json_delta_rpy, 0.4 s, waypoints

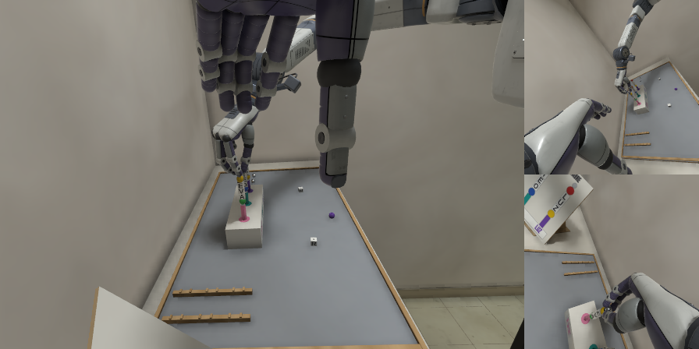R 562 -187 198, 0 0 -100, 74 67 0, 3, tips 15 36 125, 24 54 126, 6 55 125, -10 43 56, -22 41 51. L 479 151 363, 11 -23 -97, -40 88 -26, 96, tips 15 12 123, 21 -106 124, 4 -106 125, -13 -107 122, -28 -104 102. Base. Camera 493 349 408, 3 -92 -39, -100 -1 -7

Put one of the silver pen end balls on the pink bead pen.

{"right": {"position": {"x": -0.8, "y": 1.0, "z": -6.5}, "rotation": {"roll": -0.2, "pitch": 0.4, "yaw": -16.7}, "grip": 0.00, "thumb": {"thumb_x": 2.2, "thumb_y": 10.1, "thumb_z": -3.0}, "index": {"index_x": -1.7, "index_y": -6.3, "index_z": -2.3}, "middle": {"middle_x": -0.2, "middle_y": -3.8, "middle_z": -1.7}, "ring": {"ring_x": -0.1, "ring_y": 0.1, "ring_z": -0.1}, "little": {"little_x": 0.6, "little_y": 0.0, "little_z": 0.5}}, "left": {"position": {"x": -0.1, "y": 0.0, "z": -0.1}}, "base": {"forward": 0.0, "left": 0.2, "turn_left": 0.0}}
